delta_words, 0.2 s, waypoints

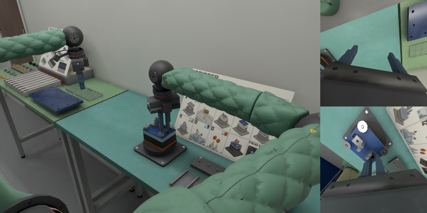R -9 507 820, 1 100 0, 95 -1 31, 12. L -378 423 1087, 0 100 0, -29 0 96, 88. Camera 1487, -2 46 89, 100 5 0

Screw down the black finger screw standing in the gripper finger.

R right 3 up 1 away 1 ccw 25 L down 1 away 1
